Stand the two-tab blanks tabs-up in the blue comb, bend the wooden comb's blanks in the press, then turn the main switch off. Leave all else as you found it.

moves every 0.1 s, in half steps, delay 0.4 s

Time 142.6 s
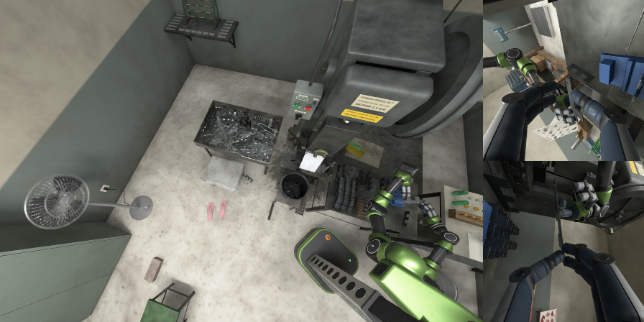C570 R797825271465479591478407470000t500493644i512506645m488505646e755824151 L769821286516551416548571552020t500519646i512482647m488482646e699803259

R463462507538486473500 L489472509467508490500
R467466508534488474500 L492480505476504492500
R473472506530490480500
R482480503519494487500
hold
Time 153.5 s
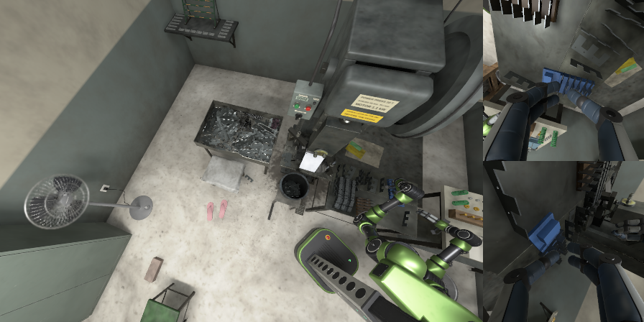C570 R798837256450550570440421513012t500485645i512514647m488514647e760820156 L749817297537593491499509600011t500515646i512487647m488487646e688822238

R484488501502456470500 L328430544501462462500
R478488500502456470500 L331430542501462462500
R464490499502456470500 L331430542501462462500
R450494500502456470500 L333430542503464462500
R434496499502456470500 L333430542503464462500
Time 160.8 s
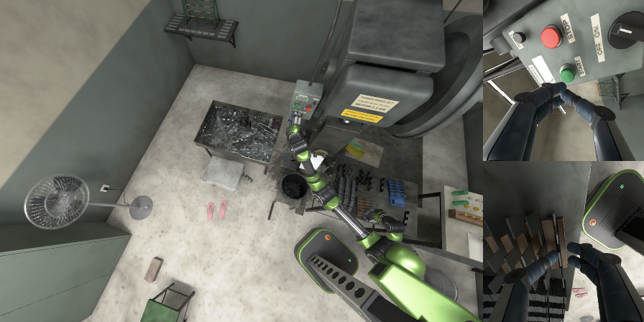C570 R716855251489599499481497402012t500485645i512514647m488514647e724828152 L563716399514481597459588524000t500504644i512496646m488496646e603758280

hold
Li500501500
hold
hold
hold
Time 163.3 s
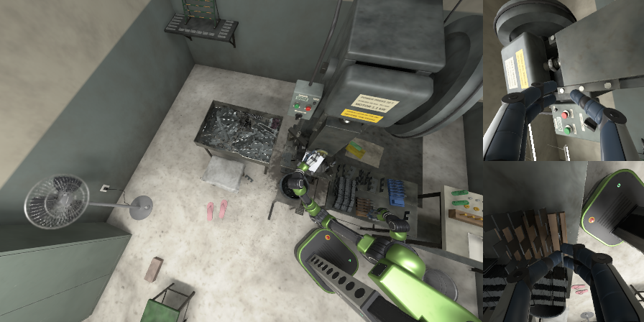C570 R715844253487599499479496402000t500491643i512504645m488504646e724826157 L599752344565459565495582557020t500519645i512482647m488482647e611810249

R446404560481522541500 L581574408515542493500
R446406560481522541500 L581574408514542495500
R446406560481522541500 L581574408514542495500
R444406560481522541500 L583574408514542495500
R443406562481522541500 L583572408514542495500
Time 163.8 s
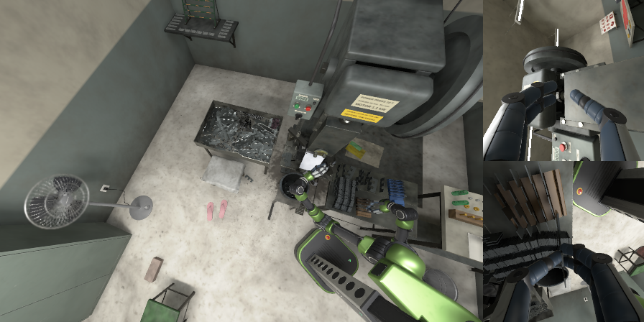C570 R705825265462592490469478408000t500491643i512504645m488504646e724815177 L615767326578452540515576563020t500519645i512482647m488482647e621821239

R444406560481522541500 L583568412515542493500
R446406560481524541500 L588548426512534495500
R446406560481524541500 L590522446510526497500
R444406560481524541500 L589496468506516498500
R444408560481522541500 L577480486
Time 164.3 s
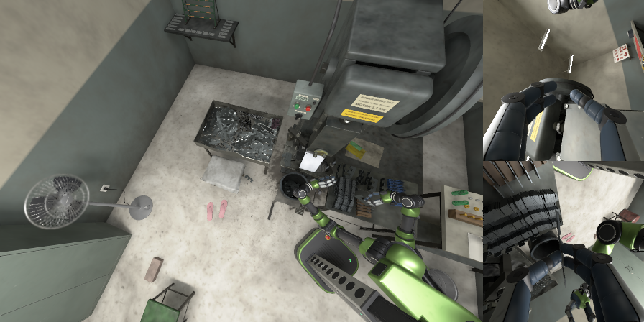C570 R693807277436576486465456417000t500491643i512504645m488504646e724799193 L632782307583446513535570562020t500519645i512482647m488482647e632828229

R444408558481522541500 L551480494
R444410558481522539500 L526486498
R450418551483520535500
R457432541486518529500
R472454524493512520500
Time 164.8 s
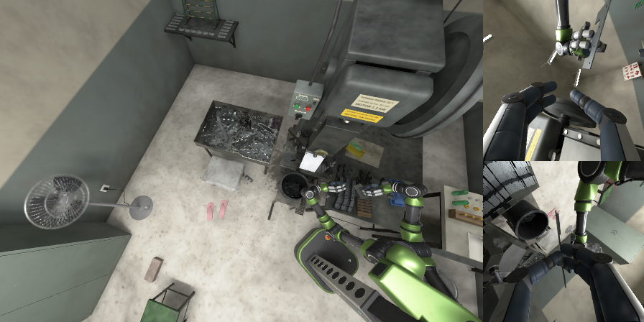C570 R681788290416553489469436430000t500491643i512504645m488504646e725783204 L649784299583444498546566560020t500519645i512482647m488482647e642831223

hold
R496490502 L500498496
R498494498500502502500
hold
hold
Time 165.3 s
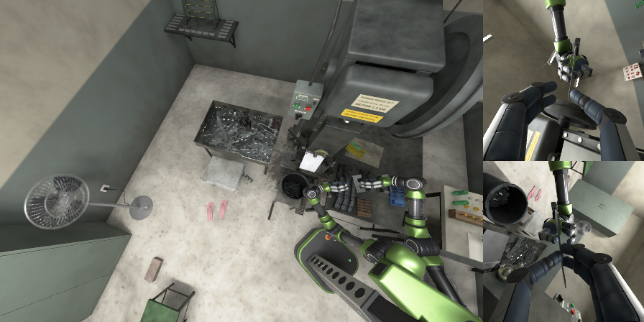C570 R672774300406534495476423441000t500491643i512504645m488504646e723768209 L651783299583444498546566560020t500519645i512482647m488482647e643832222

R500498496
hold
hold
L502500498
L502500500
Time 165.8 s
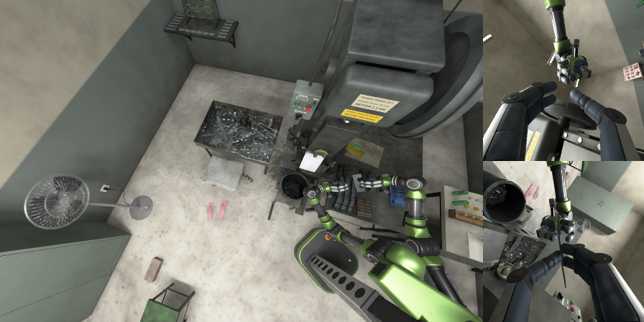C570 R672773300406532496476423441000t500491643i512504645m488504646e723768210 L651783299583444498546566560020t500519645i512482647m488482647e643832222

hold
hold
hold
hold
B499499501
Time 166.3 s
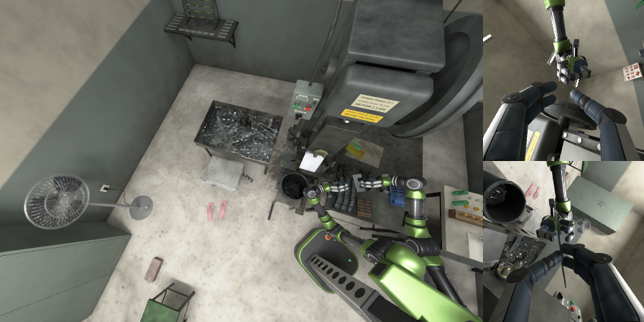C570 R672773300406532496476423441000t500491643i512504645m488504646e723768210 L651784299583444498546566560020t500519645i512482647m488482647e643832222

B495492508
R500498494 B488480522
Rt500522488 L499494490 B480467536
B475458545
B473454549
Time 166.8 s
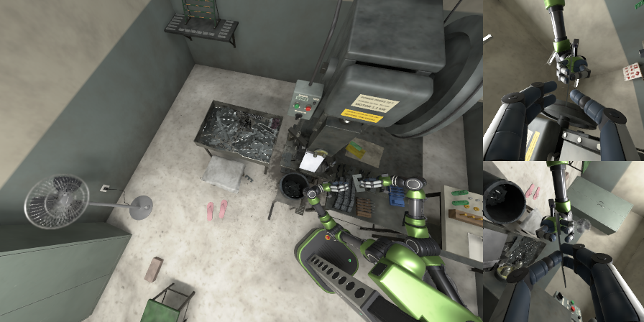C570 R672773300406532495476423441000t500491643i512504645m488504646e723768209 L651784299583444498546566560020t500519645i512482647m488482647e643832222

B474457546
B479466537
B487478524
hold
hold
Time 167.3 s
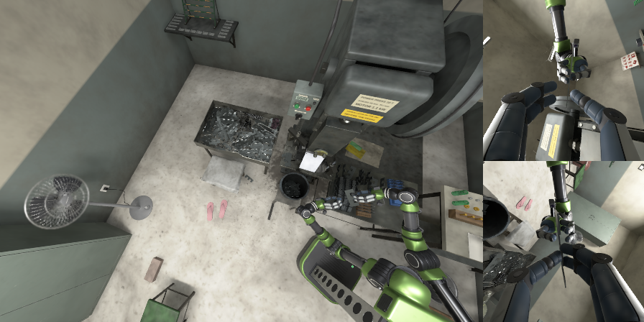C570 R654773274407533481485423438000t500491643i512504645m488504646e719769195 L633783270582444510536565566020t500519645i512482647m488482647e637832197

hold
hold
hold
hold
hold
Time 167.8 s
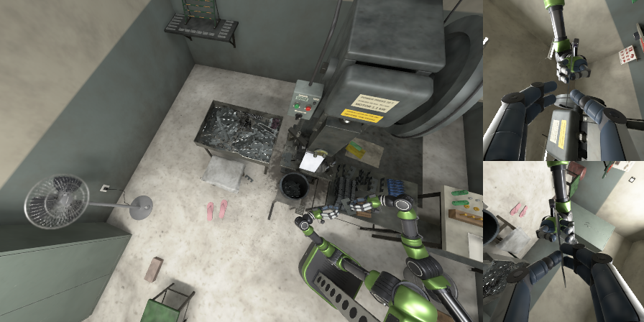C570 R648774265408532476489423438000t500491643i512504645m488504646e717768187 L628784260581444515532566568020t500519645i512482647m488482647e635832183

hold
hold
hold
hold
hold
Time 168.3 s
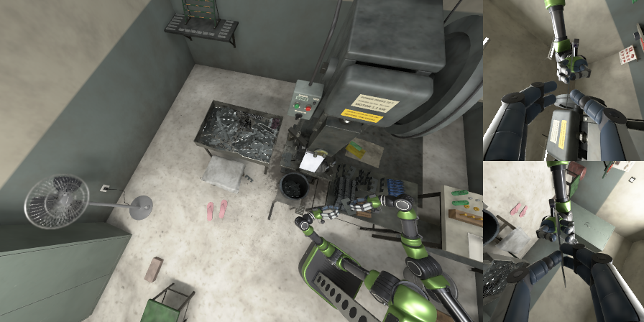C570 R648773264408532476489423437000t500491643i512504645m488504646e717768187 L628783259581444515532566568020t500519645i512482647m488482647e636832183

R500498496
hold
hold
R500504496e500502502 L500504496e498506502
R500514496e500512502 L500514496e498516502
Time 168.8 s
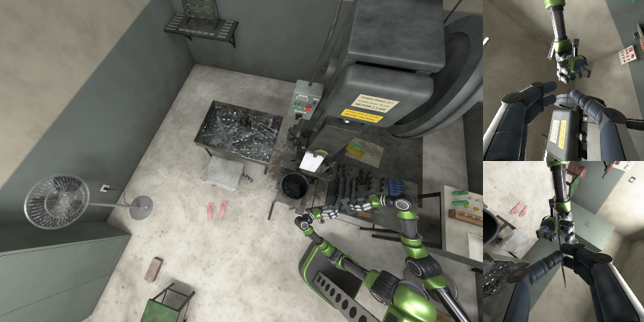C570 R648773265408532476489423437000t500491643i512504645m488504646e717768187 L628784259581444515532566568020t500519645i512482647m488482647e636832183

R500526496e500524502 L500526496e498528502
R500538496e500536502 L500538498e498540502
R500548496e500546500 L500550498e500548502
R502560496e500554500 L500560498e500554500
R502564496e500558500 L500564498e502556498
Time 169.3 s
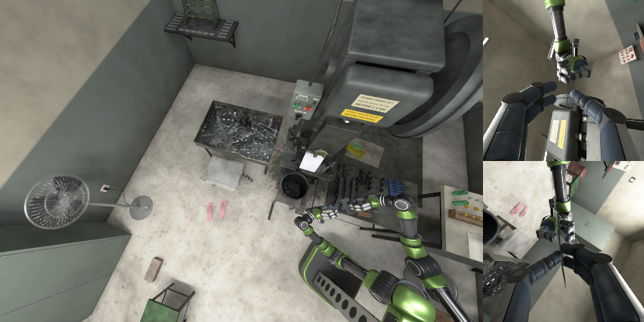C570 R648775265408532476489423437000t500491643i512504645m488504646e717769187 L628785259581444515532566568020t500519645i512482647m488482647e636833183

R502562496e500556500 L500562496e500556500
R500556496e500554500 L500558496e500556500
R500554496e500552502 L500554496e500556502
R500554496e500552502 L500554498e500556502
R500554496e500550502 L502552498e498556502
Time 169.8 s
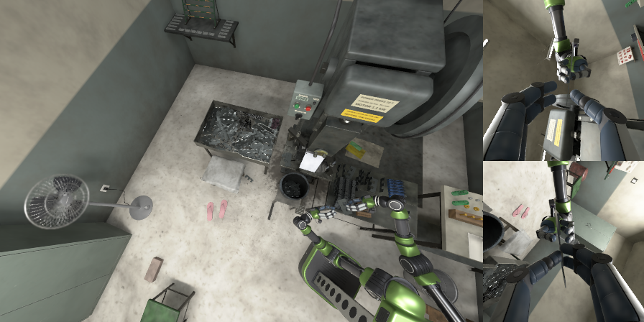C570 R648786265408532476489423438000t500491643i512504645m488504646e717779187 L628796260581444515532566568020t500519645i512482647m488482647e636842182

R500554496e500552502 L502554498e500556502
R500552498e500550502 L500552496e498556502
R500554496i500480488m500479487e500552502 L500554496e498556502
R500552496e500552502 L500552496e498556502
R500554496e500552502 L500554498e498556502
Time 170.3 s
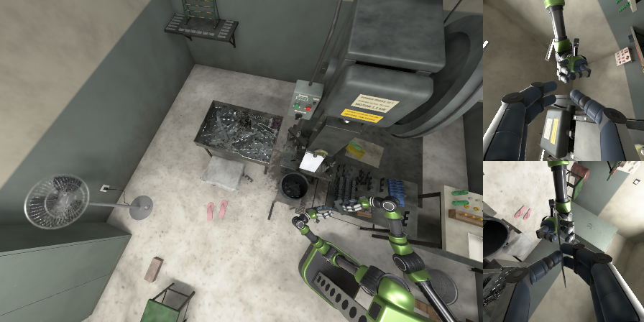C570 R648798265408532476489423438000t500491643i512504645m488504646e717790186 L628808260581444515533566568020t500519645i512482647m488482647e636853182

R500554496e500552502 L500556498e500556502
R500552498e500552502 L500554498e498556502
R500556498e500554502 L500556498e500556502
R500554498e500554502 L500554498e500556502
R500556496e500554500 L500556498e500556502
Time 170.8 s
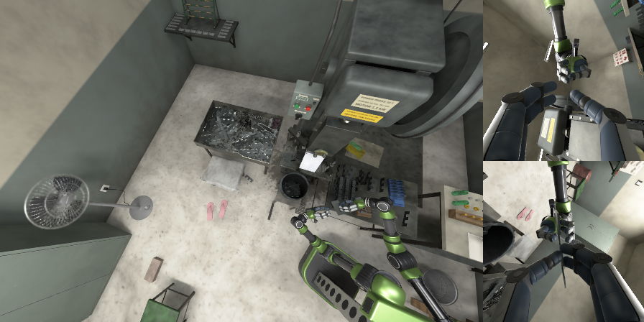C570 R648809264408532476489423438000t500491643i512504645m488503646e717802186 L628819259581444515532566568020t500519645i512482647m488482647e636864182

R500554496e500554500 L500554498e500556500
R500552496e500552502 L500552496e500556502
R500554496e500552502 L500554496e500556502
R500552496e500552502 L500552496e500556502
R502548498e500550502 L500550498e498556502
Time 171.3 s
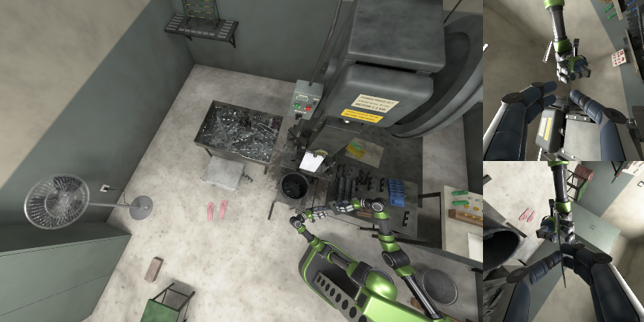C570 R648820265408532476489423438000t500491643i512504645m488503646e717813186 L628830260581444515532566568020t500519645i512482647m488482647e636876182

R502540498e500544504 L500540498e496554504
R502528498e500532502 L500528498e496540504
hold
hold
R500500496
